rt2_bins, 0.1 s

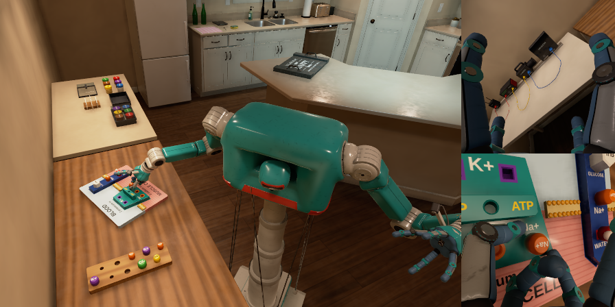R 143 -680 914, 30 -56 -77, -88 -48 1, 37, tips 0 -27 123, 94 0 110, 0 24 124, 17 0 79. L 289 462 1253, 75 -65 -14, -66 -75 -3, 126, tips 0 73 123, 73 0 123, 0 -73 123, -73 0 123. Base. Camera 962 237 1904, -74 -35 -57, -45 89 3

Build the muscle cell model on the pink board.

0 128 128 128 128 128 128 194 128 128 128 128 128 128 128 128 127 128 128 128 128 128 128 128 128 128 0 128 128 128 128 128 128 128 128 128 128 128 128 128 128 128
